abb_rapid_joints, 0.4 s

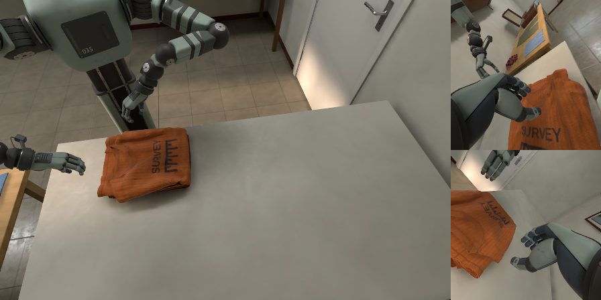R joints 135 31 -21 110 -47 -21 -86, 442 -250 1015, 9 20 -98, 39 89 22, 35, tips 13 16 104, 18 63 105, 3 63 105, -11 64 102. L joints 65 43 103 136 53 16 -96, 302 0 984, 1 -14 -99, -10 98 -14, 35, tips 13 -16 105, 18 -63 105, 3 -64 105, -10 -64 102. Torso joints 824. Base. Camera 1021 -36 1701, -46 28 -84, 54 84 -2
T_ROB_R: MoveAbsJ [134.7,30.8,-20.5,110.3,-47.3,-20.9,-86.0], vmax, fine, tool0;
T_ROB_R: g_MoveTo 34.7;
T_ROB_R: Set_thumb [12.7,15.7,104.4];
T_ROB_R: Set_index [17.7,62.9,105.1];
T_ROB_R: Set_middle [3.2,63.1,105.3];
T_ROB_R: Set_ring [-10.9,64.4,101.9];
T_ROB_L: MoveAbsJ [64.9,43.3,103.1,135.9,52.8,16.1,-95.9], vmax, fine, tool0;
T_ROB_L: g_MoveTo 35.2;
T_ROB_L: Set_thumb [12.6,-15.5,104.5];
T_ROB_L: Set_index [17.9,-62.9,105.4];
T_ROB_L: Set_middle [3.4,-63.7,105.5];
T_ROB_L: Set_ring [-10.5,-63.6,102.4];
Set_torso [824.3];
Set_base [0.0,0.0,0.0];

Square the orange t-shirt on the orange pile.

T_ROB_R: MoveAbsJ [127.2,41.6,-18.5,103.8,-54.4,-25.5,-90.0], vmax, fine, tool0;
T_ROB_R: g_MoveTo 34.9;
T_ROB_R: Set_thumb [12.6,15.4,104.5];
T_ROB_R: Set_index [17.7,63.1,105.1];
T_ROB_R: Set_middle [3.2,62.9,105.5];
T_ROB_R: Set_ring [-10.9,64.2,101.9];
T_ROB_L: MoveAbsJ [61.5,33.8,98.3,138.6,54.8,39.3,-81.1], vmax, fine, tool0;
T_ROB_L: g_MoveTo 35.1;
T_ROB_L: Set_thumb [12.5,-15.9,104.5];
T_ROB_L: Set_index [18.0,-63.1,105.4];
T_ROB_L: Set_middle [3.3,-63.8,105.5];
T_ROB_L: Set_ring [-10.5,-63.7,102.4];
Set_base [0.1,0.2,0.0];
